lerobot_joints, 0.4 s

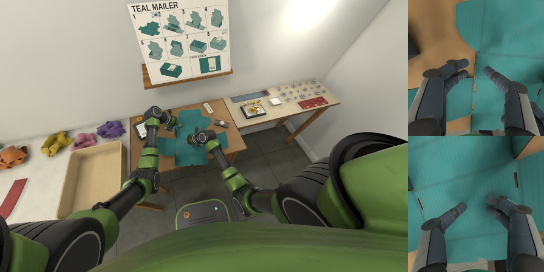R joints -18 2 95 32 -62 111, 542 -31 26, 29 0 -96, -26 -96 -8, 34, tips 0 -26 145, 12 25 146, -12 25 146. L joints -6 24 74 40 -86 87, 658 86 74, 24 -3 -97, -11 -99 0, 26, tips 0 22 146, 12 -22 147, -12 -21 147. Torso joints 661. Base. Camera 101 -13 851, 51 -10 -86, -19 -98 0
{"right_j1.pos": -17.8, "right_j2.pos": 2.0, "right_j3.pos": 95.2, "right_j4.pos": 32.4, "right_j5.pos": -61.8, "right_j6.pos": 111.1, "right_grip.pos": 27, "right_thumb_x.pos": 0.0, "right_thumb_y.pos": -25.7, "right_thumb_z.pos": 145.5, "right_index_x.pos": 11.5, "right_index_y.pos": 25.0, "right_index_z.pos": 146.4, "right_middle_x.pos": -11.5, "right_middle_y.pos": 25.3, "right_middle_z.pos": 146.3, "left_j1.pos": -6.2, "left_j2.pos": 24.5, "left_j3.pos": 74.3, "left_j4.pos": 40.3, "left_j5.pos": -86.2, "left_j6.pos": 86.5, "left_grip.pos": 21, "left_thumb_x.pos": 0.0, "left_thumb_y.pos": 21.9, "left_thumb_z.pos": 145.6, "left_index_x.pos": 11.5, "left_index_y.pos": -21.5, "left_index_z.pos": 146.7, "left_middle_x.pos": -11.5, "left_middle_y.pos": -21.3, "left_middle_z.pos": 147.0, "t1.pos": 660.8, "forward.pos": 0.0, "left.pos": 0.0, "turn_left.pos": 0.0}

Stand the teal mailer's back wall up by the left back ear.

{"right_j1.pos": -17.8, "right_j2.pos": 2.2, "right_j3.pos": 93.5, "right_j4.pos": 32.9, "right_j5.pos": -60.6, "right_j6.pos": 110.2, "right_grip.pos": 27, "right_thumb_x.pos": 0.0, "right_thumb_y.pos": -25.9, "right_thumb_z.pos": 145.5, "right_index_x.pos": 11.5, "right_index_y.pos": 24.4, "right_index_z.pos": 146.5, "right_middle_x.pos": -11.5, "right_middle_y.pos": 25.5, "right_middle_z.pos": 146.3, "left_j1.pos": -6.4, "left_j2.pos": 24.5, "left_j3.pos": 70.9, "left_j4.pos": 40.5, "left_j5.pos": -83.5, "left_j6.pos": 84.4, "left_grip.pos": 9, "left_thumb_x.pos": 0.0, "left_thumb_y.pos": 14.3, "left_thumb_z.pos": 145.6, "left_index_x.pos": 11.5, "left_index_y.pos": -13.9, "left_index_z.pos": 146.7, "left_middle_x.pos": -11.5, "left_middle_y.pos": -12.2, "left_middle_z.pos": 147.0, "t1.pos": 660.6, "forward.pos": -0.1, "left.pos": 0.0, "turn_left.pos": 0.0}
